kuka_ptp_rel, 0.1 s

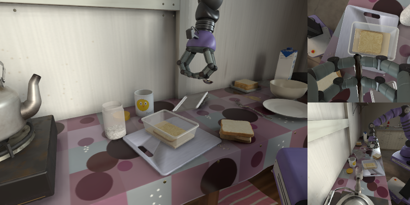R joints -41 25 17 95 13 67 -21, 275 420 204, -32 10 -94, 31 95 -1, 7, tips 18 -13 130, 18 11 130, -18 11 130, -18 -10 130. Torso joints 501. Camera -332 322 374, 86 34 -38, 36 -93 -3

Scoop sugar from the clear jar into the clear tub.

PTP_REL {A1 -0.68, A2 1.08, A3 0.59, A4 -2.17, A5 2.46, A6 0.45, A7 3.01}
GRIP(0.0)
